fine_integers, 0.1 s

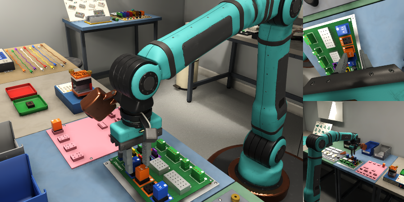R 686 236 75, 0 0 -100, 96 26 0, 38. Camera 838 751 512, -30 -84 -45, -94 34 0
68637,23624,7500,-19046,-24961,-36,3752

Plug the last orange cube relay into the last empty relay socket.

72406,16535,7455,-19083,-24990,9,3752
